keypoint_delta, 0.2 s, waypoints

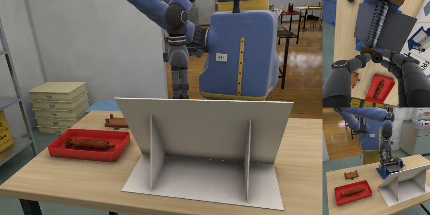R 44 320 892, 0 100 0, 1 0 -100, 26, tips 0 -25 176, 15 23 177, -15 23 177. Camera 492, -3 38 93, 100 7 0

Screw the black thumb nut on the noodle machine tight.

R501499500477501504522500496t500495501i500506501m500504501
